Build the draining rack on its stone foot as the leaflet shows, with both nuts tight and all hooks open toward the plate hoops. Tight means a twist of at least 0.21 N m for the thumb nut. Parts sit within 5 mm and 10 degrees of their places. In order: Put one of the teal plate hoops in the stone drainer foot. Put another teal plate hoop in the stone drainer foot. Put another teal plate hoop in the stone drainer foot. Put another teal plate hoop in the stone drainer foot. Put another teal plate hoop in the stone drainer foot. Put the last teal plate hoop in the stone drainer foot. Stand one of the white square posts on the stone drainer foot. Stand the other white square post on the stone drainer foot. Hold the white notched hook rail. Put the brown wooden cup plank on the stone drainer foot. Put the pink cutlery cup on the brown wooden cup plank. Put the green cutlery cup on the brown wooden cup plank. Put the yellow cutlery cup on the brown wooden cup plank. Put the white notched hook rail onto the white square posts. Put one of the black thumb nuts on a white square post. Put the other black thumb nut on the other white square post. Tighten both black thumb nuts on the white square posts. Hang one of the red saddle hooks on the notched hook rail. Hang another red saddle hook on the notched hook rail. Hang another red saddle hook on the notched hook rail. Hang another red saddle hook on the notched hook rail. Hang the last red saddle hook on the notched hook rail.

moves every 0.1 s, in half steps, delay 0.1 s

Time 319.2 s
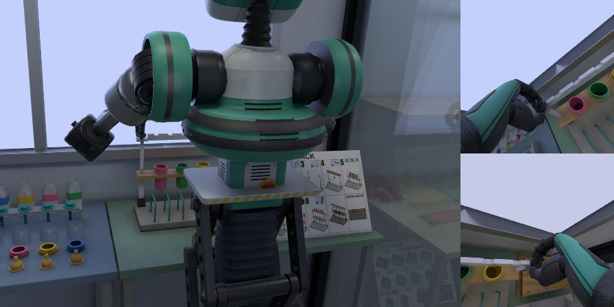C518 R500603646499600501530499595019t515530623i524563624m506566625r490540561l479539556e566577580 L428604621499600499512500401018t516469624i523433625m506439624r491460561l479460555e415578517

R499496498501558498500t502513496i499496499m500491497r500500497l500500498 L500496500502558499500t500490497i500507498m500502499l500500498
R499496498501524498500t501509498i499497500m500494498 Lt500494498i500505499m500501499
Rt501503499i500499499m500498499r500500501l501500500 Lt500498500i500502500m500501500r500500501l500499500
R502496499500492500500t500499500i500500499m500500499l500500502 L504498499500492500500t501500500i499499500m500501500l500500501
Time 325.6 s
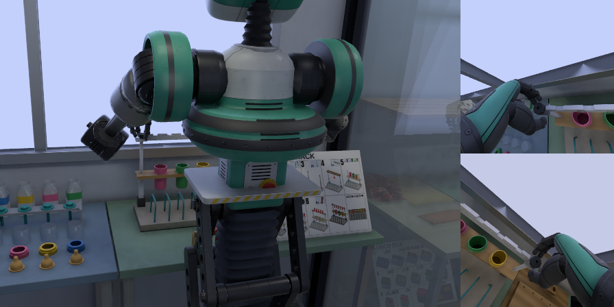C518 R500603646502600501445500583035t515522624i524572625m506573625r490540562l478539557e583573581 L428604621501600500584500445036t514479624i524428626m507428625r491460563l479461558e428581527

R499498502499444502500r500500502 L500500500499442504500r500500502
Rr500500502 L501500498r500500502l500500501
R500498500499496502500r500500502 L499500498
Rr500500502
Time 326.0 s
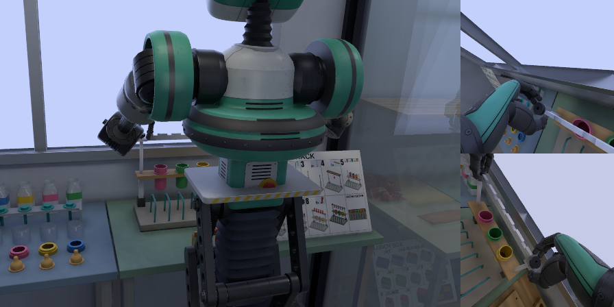C518 R500603647501600501426500567036t515522624i524572625m506572625r490540564l479539559e585572581 L428604621499600501595501468036t515479624i524428626m507428625r491460565l478461559e433580532

hold
Rt500502500i500497500m500497500 Lt500497500i500504499m500502500
Rt500505500i500495500m500495500 Lt500495500i500507499m500504500
R500500500500502500500i500495500m500495500 Li500506500
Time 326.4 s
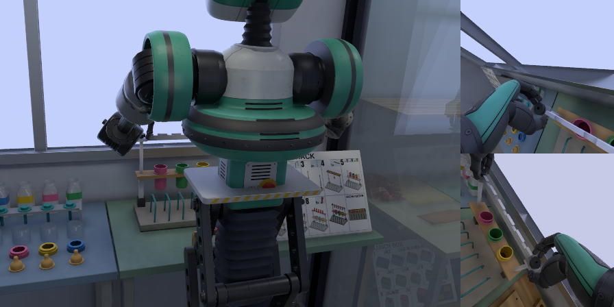C518 R500603646500600501426499567033t515523624i524571625m506571625r490540566l479539559e585572581 L428604621499600500595501468033t515477624i524430625m507429625r491460566l478461559e433580532

Rt500504500i500495500m500495500 Lt500496500i500504500m500504500
R499498498500506500500t500499500i500499500m500499500 L498500499500506500500t500501500i500499500m500499500
R501498498500538500500t501506499i499496499m500496499r500500499l500500499 L498500499501538498500t501489498i499505499m499504499r499500499l501500499e467502477
R500500500500572500500t501514496i499493498m500493497r500500497l501500498 L500498500501572498500t502480494i499510497m499509497r500500497l501500497
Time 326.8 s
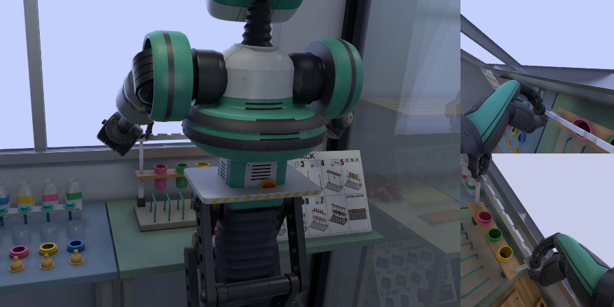C518 R500603646500600501430500571025t515526624i524566625m506566626r490540566l479539559e585572581 L428604622499600500593501464026t515474624i524434625m507432625r491460566l478461559e433580532

R498500499502590501500t502519495i499491498m500491497l501500497 L499498498500590500500t502480494i499510497r500500497
R496498499502594501500t502516496m500492497r500500497 L497496497502594501500i498511497r500500497l501500497
R499498498502596499500r500500497l501500497 L498496499502596499500i498512497m500507498r500500497
R500498500501596498500t502512497i498493498m500493498r500500497 L500496500502596499500t501484495i498511497r500500497l500500498
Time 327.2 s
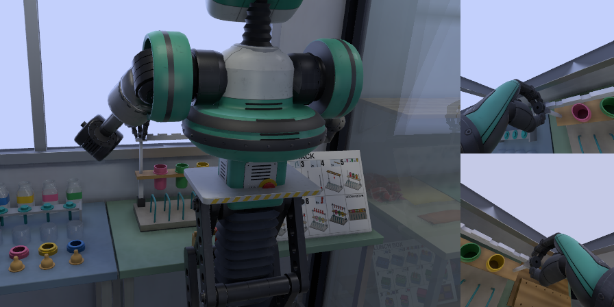C518 R500603646500600501487499599020t514529624i524564625m506565625r490540562l479539556e578576580 L428605621499600499553500415020t516470624i524435625m506436624r490460562l479461556e422580522

R498498499501596498500t502509497i499495498m500495498r500500497l500500498e415494508 L500496500502596499500t500486495i499510497m500505498r500500497l500500498
R499498498501588498500t502507499i499496499m500496499r500500497l500500498 L500496500502588499500t500488497i499508498m500504499r500500497l500500498
R501498498501558498500t501505499i499497499m500497499 L499496502502558499500t500490497i499506498m500503499r500499498l500499498
R500498500501524498500t501504499i499498499r500501499l500501499 L500496500502524499500t500493499i499505499m500502500
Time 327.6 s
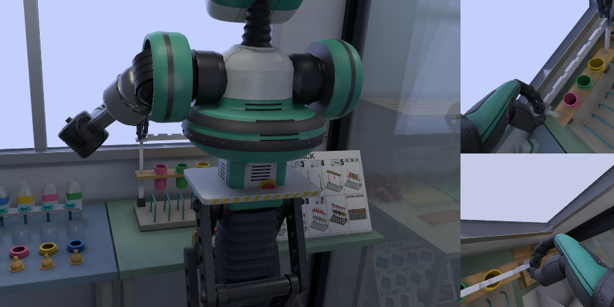C518 R500603646500600501551499586022t514528624i524565625m507565625r491540558l479539553e559575581 L428605621499600500488500401021t516471624i523434626m506436624r491460558l479460553e413576516

Rt500502500i500499500m500499500r500500501l500500501 L504496499t499497499i500503499m500500499r500500501l500500501
R502498499500492500500t500500499i501500500m500501500 L504496499501492498500t499500500i501501500m500499500
R501498498500460500500t500499500i500501500 L502498501500460500500t499501500i501500500m500499500
R500500500500426500500t500498500i500502500m500502500 L500498500498426499500t499501500i500499500m500498500
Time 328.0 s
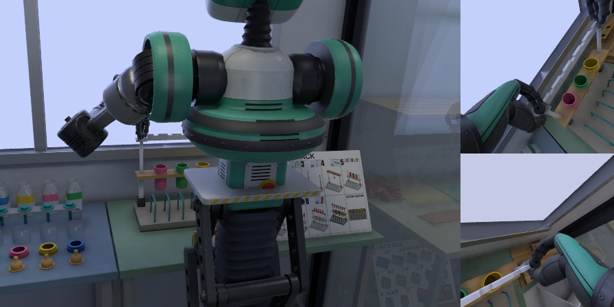C518 R500603646500600501548499588023t514527624i524565625m507566626r491540559l479539554e559575581 L428604621500600500492500400023t516472624i524434626m506435624r491460559l479460553e413577516

R502500499500410500500t500498500i500503500m500503500 L501498498498410499500t500502500i500498500m500498500
R502500499498406501500t500495500i500505500m500506500r500500501l500500501e586496496 L502500499500406500500t500505500i500495500m500495500r500500501l500500501
R502500501498404501500r500500503l500500502 L502500501499404502500r500500503l500501503
R502498501499404502500t501497500i500503500r499500503 L500500500498404501500m500496501r500500504l500501504e552500553
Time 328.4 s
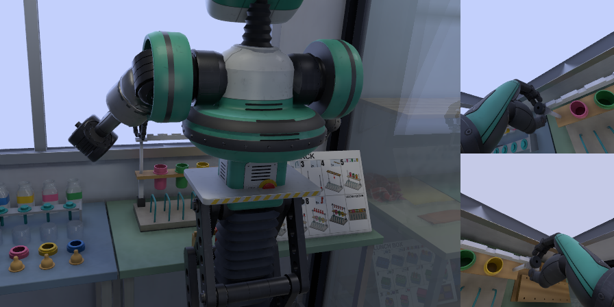C518 R500603646501600501477499597033t514523624i524570625m507572626r491540561l479539555e578575581 L428604621500600500560500420032t515477624i524429626m506430624r491460560l479461555e421581522

R500500500499406502500r499501503l500500502 L500502500498404501500l500500504
R500498500499412502500r500501504 L500502500498410501500t500501500r499499503
R499498502499444502500r500500502l500500502 L500500500498442501500r499500502
R499498502499478502500t500502500i500498500m500497499r500500502l501500503 Lt500497500i500504500m500502500r500500502l501500501
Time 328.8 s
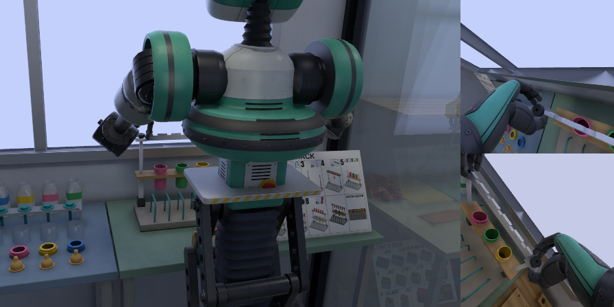C518 R500603646501600501427500569035t515522624i524572625m507573626r490540565l478539557e585572581 L428604622500600501594500467035t515478624i524428626m506428625r490460564l478461559e432579532

Rt500504500i500495500m500494499 Lt500495500i500506500m500505500
Rm500495500r500500501 L499502498499500502500i500506500
Rt500503500i500495500m500496500 Lt500499500m500504500
R502500501500508500500t500503500m500497500 L500500500500506500500t500493499i499504499
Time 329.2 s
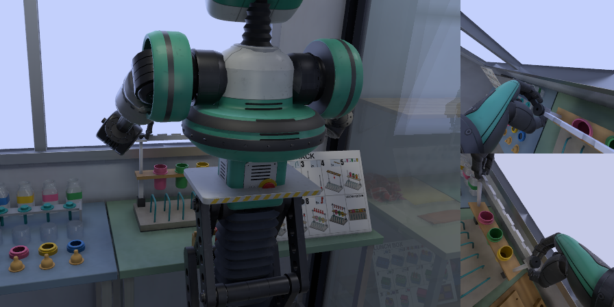C518 R500603646501600501426500567027t515525624i524567625m507567625r490540566l479539560e585572581 L428604621499600500595501468026t515475624i524434626m506433625r490460565l479461559e432579533

R502500501500540500500m500498500 L500500500500538500500t502481495i498509497m500507497r500499498l500500498
R500500500500572500500t500503499i499498499m500498499 L498500499500572500500t502479494i498510497m500508497r500500497
R497498497502590501500t501513497i499493498m499494498r500500498l500500498 L497498497502590501500t500489497i499507498m500504498l501500497e436502444
R497498497502594499500t502520494i498490497m499490496r500500497l500500497 L497498497502596499500t499488496i499510497m500506498r500500497
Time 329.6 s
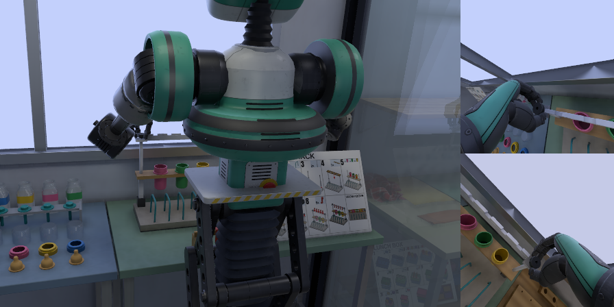C518 R501603646500600500454500589023t515527624i524565625m506565625r490540566l479539560e584573581 L428605622499600499578500438020t517471624i523436625m506435624r491460563l479461558e428580528

R496498499502596499500t503518495m500491497r500500497l501500497 L498496499502596499500t499489497i499509498m500505499r500500497l501500498
R498496499502596499500m500491497r500500497l501501497 L500496500502596499500t499490497i499508498l500500498
R500496500502596501500t503514496m500492497r500500497e415494508 L502496501502596499500m500504499r499500497l500500498
R500496500501588498500t502512497i499492498m500493498r500500497l500500498 L500496500502588499500t499491498i500506498m500503499l500500498
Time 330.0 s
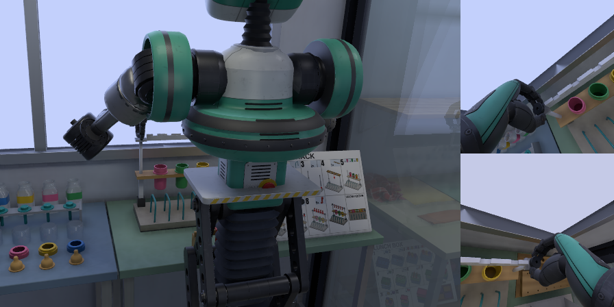C518 R500603646500600501521499598020t515529624i524564625m506564625r490540562l479540556e570576580 L428605621499600499520500402020t516472624i523436625m506436625r491460560l479461555e416578518

R499496498501558498500t502511497i499494499m500495498r500500497l500500498 L500496500502558499500t498492498m500502499r500499497l500499498
R499496498501524498500t501508498i499496499m500496499 Lt498494499i500505499r500499499l500500499
Rt501503499i500499499m500498499r500500501l500500501 Lt499498500i500503500m500501500r500500501
R502498499500492500500t500499500i500500499m500500499 L502498499500494500500t499500500i500501500m500499501l500500501
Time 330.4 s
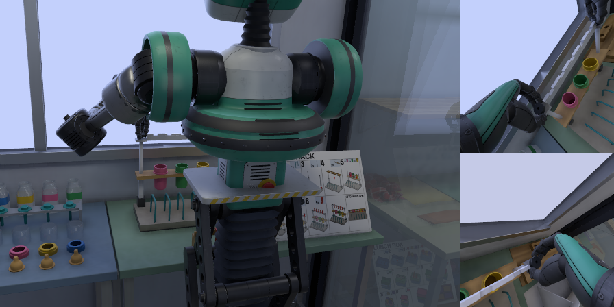C518 R500603646500600501553499585021t514528624i524564625m506564625r490540559l479540553e559575581 L428605621499600500487500401022t517473624i524434626m506436624r490459558l479460553e413576516

R500498500500460500500i500501500m500501500 L501498498500462500500t499501499i500500499m500498500
R500498500500426500500t500499500i500502500m500502500 L501500498498428499500t499501499i500499499m500498499
R502500499500410500500t500498500i500503500m500503500 L502500499498410499500t500502500i500498500m500497500
R502500499498406499500t500495500i500505500m500506500r500500501l501500501e585496498 L502498501500404500500t500505500i500494500m500495500r500500501l501500501
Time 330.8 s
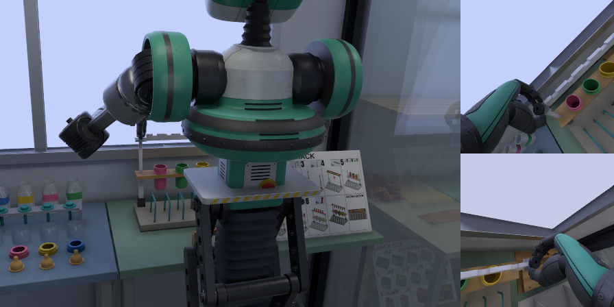C518 R500603646501600501511498599026t515526624i524567625m506567625r490540561l479540555e570576581 L428605621500600499530499404026t516474624i524433625m506433625r490460559l478460554e416578518

R502500501498404499500i500505500r500500502l500500502 L501498502499404502500t500504500r500500502l500500503
R502500501499404502500r500501503l500499502 L499500502498404501500m500497500
R500500500499404502500r500501503l500499502 L500500500498404501500t499501501r500500502l500500503
R500498500499412502500r500500502l500500502 L502500499498410501500m500499501r500500502
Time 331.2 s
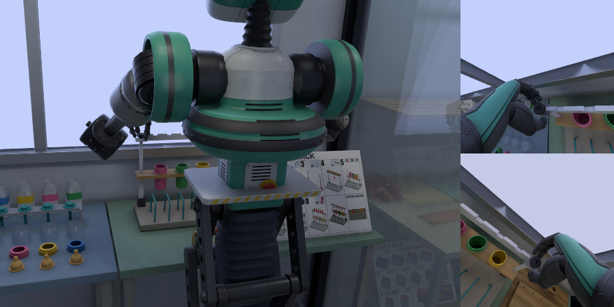C518 R500603646502600501445500583035t515522624i524572625m506572625r491541564l479539557e584573581 L428605621500600500584500446035t516478624i524428625m506429625r490460561l478460557e427581528

R500498500499444502500r499500502 L502498501499444502500r500500502l500500502
R500498500499478502500t500502500i500499500m500498500l500500502 L500498500499478502500t500497500i500503500m500502500r500500504l501501502
Rt500504500i500496500m500496500r500500501 L499500498t500494500i500505500m500506500
Rm500496500 Lt500494500i500505500
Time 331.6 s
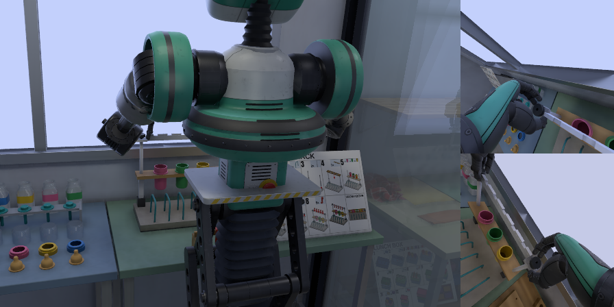C518 R500603646501600502426499567032t515524624i524570625m506570625r490541566l478539559e586572581 L428604621500600500595500469031t515476625i524431625m506430625r490460566l479461559e433580533

Rt500503500i500496500m500495500 Lt500498500i500502500m500502500
R502500501500508500500t500503500i500496500 L502500501500508500500t501489497i499504499m500505498r500500499l500499499e488496497
R502500501500538500500 L501498502500540500500t501487497i499506499m500506498r500500497l500500497
R500500500500572500500t501504499i499499500m500498499 L498498499500574500500t501488497m500507498
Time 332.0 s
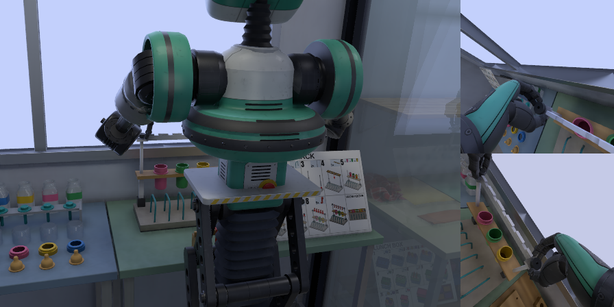C518 R501603646501600501434499575024t515526624i524565625m506566625r490540566l478539560e585572581 L428604622499600500591500458023t516471624i524433625m506433626r490460565l479461558e430579531

R497500497500590500500t502515496i499495498m500492497r500500498l501501498 L497498497502590501500t500489497i499507498m500507497r500500497l501500497
R495498497502596501500t503525492i498490497m499488495r500500497 L499496498502594499500t498489497i499508498r500500497
R496498499502596501500t503521493i499492497l501500497 L502496501502596499500t497488497i499509498m501507498r500500497l501499498
R496498499502594501500i499494499m499486495r500500497l501500497e421500508 L504496501502596499500t498490497i499510497r500500497l500500498
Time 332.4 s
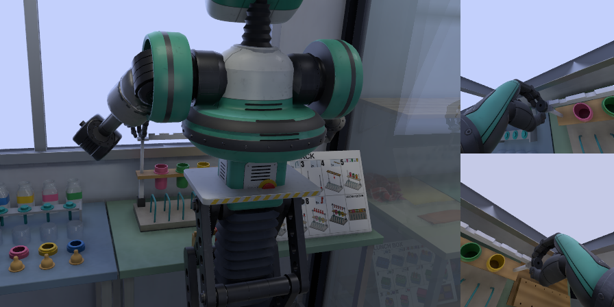C518 R501603646500600501496499600018t514530623i523561624m506566625r490541563l479540557e575576581 L427605621499600499545500411017t515467623i524433626m505437624r490460561l479461555e418579519

R496498499502594499500t503516495i500496499m500488496r500500497 L508496502502596499500t500493498i499509498m501502500r500500497l500500498
R497496497501588498500t503514496i500497499m500489496r500500497l500500498 L512496503503588497500t501499500i499507499m501497502l500500498
R499498496500558500500t502511497i499497499m500490496r500500497l500500498 L508496502503556497500t504501501i499504499m500497501r499499498l500499498
R499498498500524500500t502507499i499499500m500493498 L506496500501524498500t504500500i500502499m500499500r500499499l500499499
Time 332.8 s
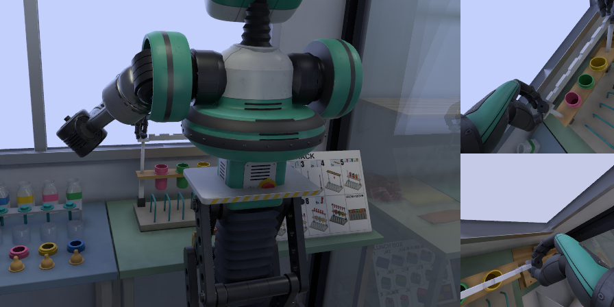C518 R500603646500600501551499586019t514531623i524562624m506567626r490540560l479540554e560575581 L427604622499600500488500401015t511468623i523436625m506438625r490460558l479460552e413576516

Rt501502499i500499500m500497499r500500501l501500500 Lt501498499i501500500m500501499r500500501l500500501
R499498498500494500500t501500500i501500500m500501500l500500502 L504500499500492500500t500497499i500498500
R499498498500460500500t501499500i500501500 L502500499500458500500t500498499i500498500m500500499
R500500500500426500500t501499500i500502500m500501500l500500501 L503500497498424499500t501500500i500497500m500498500
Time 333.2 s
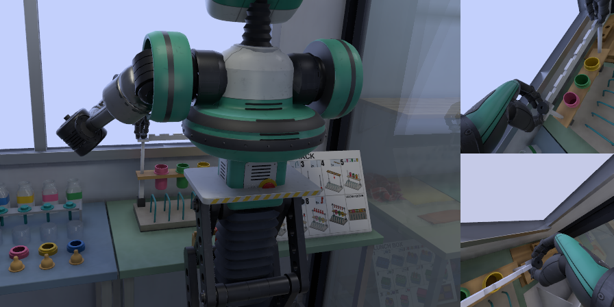C518 R500603646500600501543499590022t514529623i524563624m505569626r491540561l479540555e562575581 L428604621499600500497500400016t509468623i523435625m506439624r490460559l479460553e413576516

R502500501500410500500t501498500i500503500m500501500e587500499 L504500499498408499500t502501500i500497500m500497500
R504498499500406500500t500494500i500505500m500504499r500500501 L504500501498404499500t503506500i500494500m500493501r500500501l500501501
R504500499498404499500i500506501m500503500r500500502l500500502 L504500501500402500500t506510501m500492501r500500502l500500503
R502502501498404501500t500495501i500505501m501502500l500499502 L502500501499402502500t508511501m500493501l500500503e552506553
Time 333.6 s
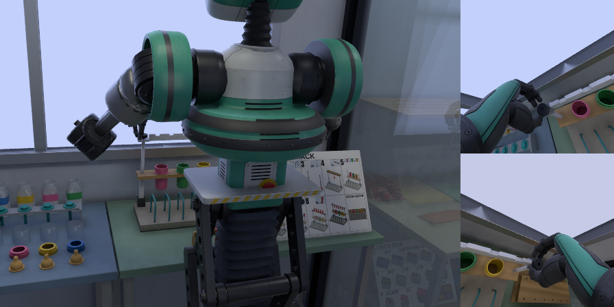C518 R500603646502600501476499597031t514524623i524568625m506572625r491540562l479539556e579575581 L428605621501600500560500420028t509474623i524429625m506432624r490460560l478461555e421580521

R501500502498406501500t501497501i500504501r500500502l500499502 L502500501498402501500t509509502r500500502l500500503
R501498502499414502500r500500502l500500502 L500500500498408501500t504503501r500500502l500500503
R501496502501444502500 L501500498497440503500t500499500r500500502
Rr499500502 L499498498t498497500r500500502
